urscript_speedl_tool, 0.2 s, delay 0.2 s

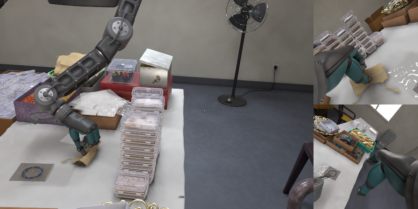R -468 199 765, 0 100 0, -8 0 -100, 96, tips 15 -12 123, 21 106 124, 4 106 125, -13 107 122. L -191 540 766, 29 95 -9, -91 30 29, 0, tips 15 -21 124, 19 -31 83, 6 -33 82, -9 -30 78. Camera 565, 2 43 90, 100 -4 0

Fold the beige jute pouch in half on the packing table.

speedl(in_tool([0.000, 0.000, 0.000, 0.00, 0.00, 0.00]), a=5) # right
rq_move(0) # right
set_thumb([0.000, 0.000, 0.000]) # right
set_index([0.000, 0.000, 0.000]) # right
set_middle([0.000, 0.000, 0.000]) # right
set_ring([0.000, 0.000, 0.000]) # right
speedl(in_tool([0.000, 0.000, 0.000, 0.00, 0.00, 0.00]), a=5) # left
rq_move(253) # left
set_thumb([0.000, 0.000, 0.000]) # left
set_index([0.000, 0.000, 0.000]) # left
set_middle([0.000, 0.000, 0.000]) # left
set_ring([0.000, 0.000, 0.000]) # left
